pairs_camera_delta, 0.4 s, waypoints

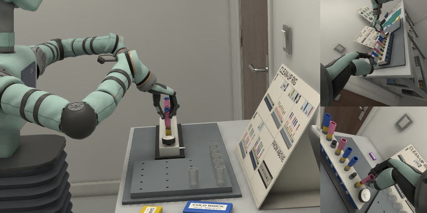R 20 25 1620, 12 95 30, 94 -20 26, 9, tips 13 28 105, 21 52 106, 5 48 105. L -90 -78 1994, 23 97 5, -60 10 79, 0, tips 28 -65 80, 24 -92 102, 5 -34 53. Base. Camera 576, -7 -96 -26

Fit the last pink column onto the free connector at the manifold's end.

R: position x=+1 y=+10 z=+3 rotation rx=+0.7 ry=+0.0 rz=-0.1 grip=-9 thumb thumb_x=+2 thumb_y=+9 thumb_z=-3 index index_x=-1 index_y=-6 index_z=-2 middle middle_x=+0 middle_y=-3 middle_z=-1 | L: position x=+0 y=+0 z=+0 thumb thumb_x=+0 thumb_y=-1 thumb_z=+0 index index_x=+0 index_y=+0 index_z=+0 middle middle_x=+0 middle_y=-1 middle_z=+0
